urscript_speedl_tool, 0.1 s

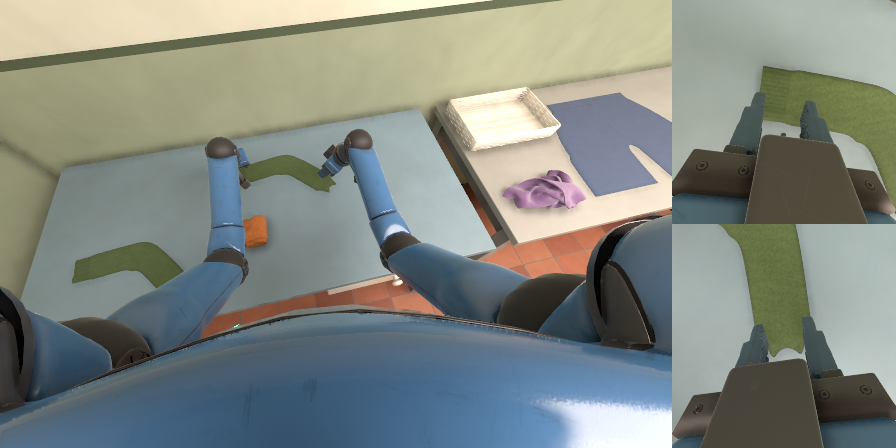R -35 700 563, -43 85 29, 56 0 83, 40. L -349 700 577, -20 85 48, 92 0 38, 41. Base. Camera 1581, 0 90 45, 100 0 0

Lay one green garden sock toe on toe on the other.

speedl(in_tool([0.000, 0.000, 0.000, 0.00, 0.00, 0.00]), a=5) # right
rq_move(146) # right
speedl(in_tool([0.000, 0.000, 0.000, 0.00, 0.00, 0.00]), a=5) # left
rq_move(143) # left
set_base([0.000, 0.000, 0.00])
